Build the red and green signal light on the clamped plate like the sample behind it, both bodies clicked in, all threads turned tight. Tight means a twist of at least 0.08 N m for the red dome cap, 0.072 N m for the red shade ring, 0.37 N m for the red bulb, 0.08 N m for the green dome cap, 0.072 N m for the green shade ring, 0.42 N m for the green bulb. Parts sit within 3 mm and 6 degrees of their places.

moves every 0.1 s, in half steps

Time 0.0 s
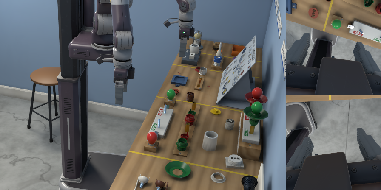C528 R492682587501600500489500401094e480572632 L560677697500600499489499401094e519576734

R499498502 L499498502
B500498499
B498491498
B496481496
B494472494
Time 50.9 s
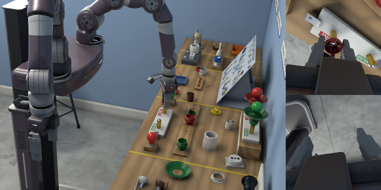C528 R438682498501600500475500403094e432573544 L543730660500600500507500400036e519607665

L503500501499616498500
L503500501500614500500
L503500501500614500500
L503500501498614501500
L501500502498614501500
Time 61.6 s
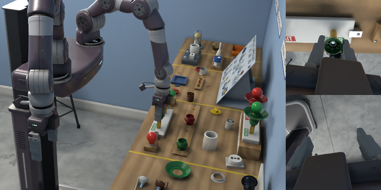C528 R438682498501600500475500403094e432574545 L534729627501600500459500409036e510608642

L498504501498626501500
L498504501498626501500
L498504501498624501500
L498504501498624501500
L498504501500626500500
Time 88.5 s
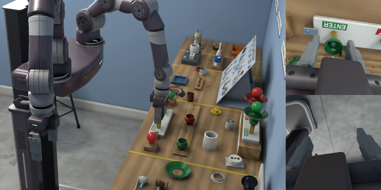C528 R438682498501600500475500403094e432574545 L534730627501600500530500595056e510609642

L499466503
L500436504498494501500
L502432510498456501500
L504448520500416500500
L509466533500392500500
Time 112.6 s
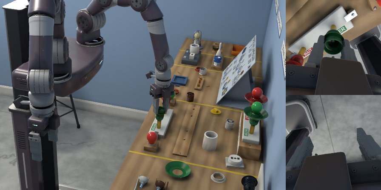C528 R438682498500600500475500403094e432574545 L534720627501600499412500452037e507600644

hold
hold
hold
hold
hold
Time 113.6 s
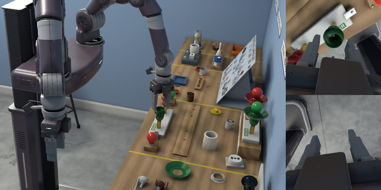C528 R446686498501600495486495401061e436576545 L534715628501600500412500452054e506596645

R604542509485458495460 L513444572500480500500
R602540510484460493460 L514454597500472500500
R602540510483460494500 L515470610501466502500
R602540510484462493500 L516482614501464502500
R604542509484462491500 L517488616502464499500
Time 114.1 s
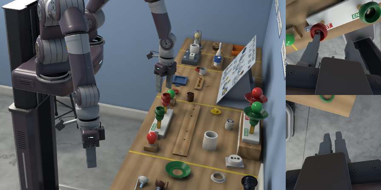C528 R476698500509598483524481405012e450583543 L538704654500600499429500429054e505587662

R604542509484464491500 L517490616502464499500
R605540511484464491500 L517492616503462501500
R605540511486466491500 L517494616503462501500
R605540511486468491500 L517496616502462499500
R607540510486468491500 L518494618502464499500
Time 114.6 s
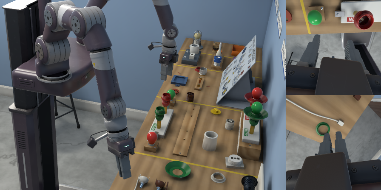C528 R501708502521595475547468418012e465594543 L542703681500600499454500411054e507586681

R608540512485470489500 L518494618502466499500
R608542512485472489500 L518496618502466499500
R606542513485472489500 L517496616502468499500
R606542513485474489500 L517494616503470501500
R604544513485476489500 L517494609503472501500
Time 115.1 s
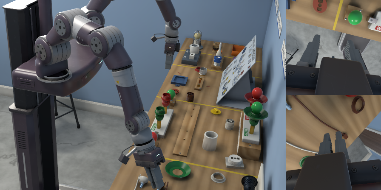C528 R531721505537588470563453438012e479610544 L547701714500600499484499401054e507589698

R603546511485476489500 L510498571502482499500
R601548510487476488500
R595554508487478488500e551578504 L499498503e502504499
R585556508487482488500 Le502502499
R550538506
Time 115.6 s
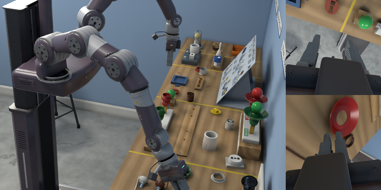C528 R554733507549581469568442455012e491630546 L549701720501600500489500401054e507590703

R519510504496496495500
R501496502
hold
hold
hold
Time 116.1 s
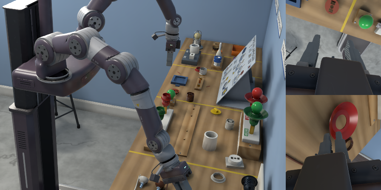C528 R556735508551580468568440458012e492633547 L548701720501600500489500401054e507590703

L499500498
R497498499 L499500496
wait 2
R497498499
hold
R496502501
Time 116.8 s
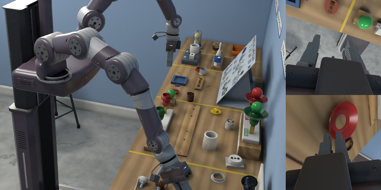C528 R556735507551580468568440457012e492633547 L549702720501600500489500401054e508590703

R497508508500498500500
R502518506
R515532494
R518532486
R513520490
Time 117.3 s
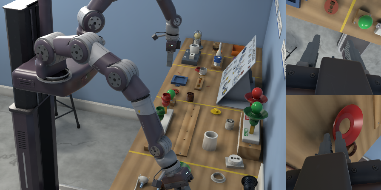C528 R559741507551580469568440458012e492640547 L549702720501600500489500401054e508590703

R504506494
hold
hold
hold
R500498500
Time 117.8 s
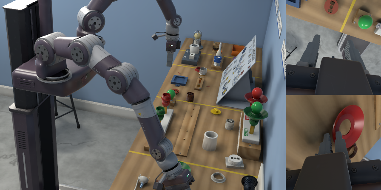C528 R559742506551580469568440458012e492642547 L549702720501600500489500401054e508590703

R500498500500500500488
hold
hold
hold
R496494501
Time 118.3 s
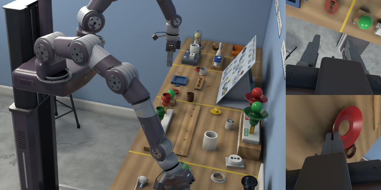C528 R560742506552579468568439458003e492642547 L549702720501600500489500401054e508590703

R496482501
R493464520501498502500
R488448552501492502500
R486438580500488500500
R485446600502484499500
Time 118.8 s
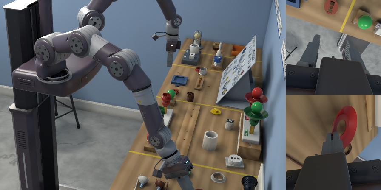C528 R558732515553580470570439462003e493628551 L549702720501600500489500401054e508590703

R484456607502482499500 L498498501
R484462609501480502500
R484466609501480502500
R485466611502478499500
R483468612502476499500
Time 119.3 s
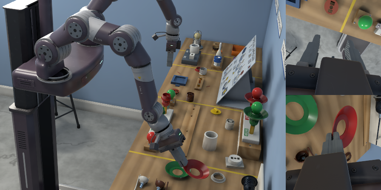C528 R554723541556580478575440472003e493613564 L549702720501600500489500401054e508590703

R481470612502476499500
R481472612502476499500
R483472612502476499500
R483472612500474500500
R483472612500472500500
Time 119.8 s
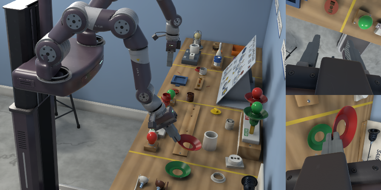C528 R549715573560580492579440490003e491604579 L549702720501600500489500401054e508590703

R481474612502472499500
R481474612502472499500
R481474612502472499500
R480474613502470499500
R480476613502470499500
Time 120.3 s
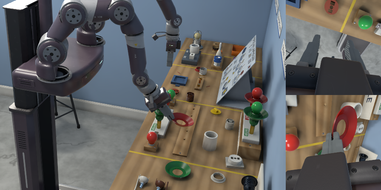C528 R544709602560580507579440510003e487597595 L549702720501600500489500401054e508590703

R480476615502470499500
R480476613500470500500
R480478613501470502500
R480480613503472501500
R478484616502472499500
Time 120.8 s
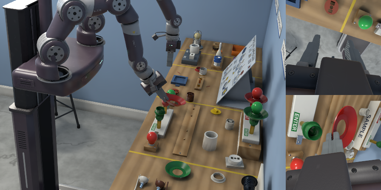C528 R538704632556580522575440530003e482594609 L549702720501600500489500401054e508590702

R480492613502472499500
R480504609502474499500
R483510584502480499500
R489506543
R495500510502496499500
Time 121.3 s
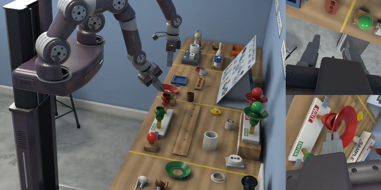C528 R534705655551580532568440543003e479596619 L549702720501600500489500401054e508590702

hold
hold
hold
hold
hold
